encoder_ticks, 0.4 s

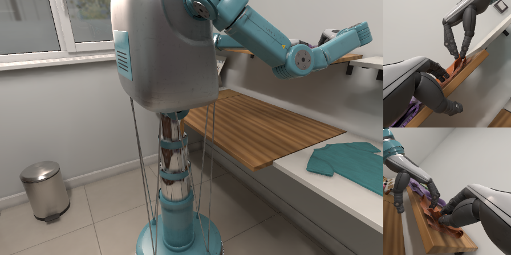R joints 46 22 -7 66 90 -67 -64, 615 -193 1192, 36 57 -74, 40 63 67, 0, tips 15 39 126, 22 51 126, 4 51 126. L joints 61 2 -78 76 -14 -52 77, 599 -115 1148, 61 -22 -76, -72 26 -65, 65, tips 15 -7 125, 21 -87 125, 4 -87 126. Torso joints 482. Base. Camera -379 -839 1328, 45 79 -41, 87 -50 -2
2568,2298,1974,2794,3077,1282,1320,0,15,39,126,22,51,126,4,51,126,2742,2073,1164,2916,1885,1459,2924,65,15,-7,125,21,-87,125,4,-87,126,482,0,0,2048

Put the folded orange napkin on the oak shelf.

2567,2299,1975,2794,3078,1281,1318,0,15,44,124,21,49,125,4,53,126,2742,2072,1162,2913,1885,1460,2926,65,15,-7,125,22,-86,125,4,-86,125,482,0,0,2048
